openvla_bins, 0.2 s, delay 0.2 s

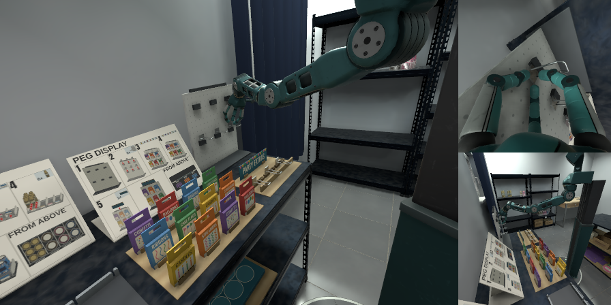R 17 -175 1126, -22 78 58, -16 56 -81, 22, tips 0 -18 153, 15 8 153, -19 11 153. Base. Camera 462, -11 -92 -37

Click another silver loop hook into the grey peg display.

127 126 127 132 125 132 14 128 131 126 125 127 126 130 127 126 128 128 128
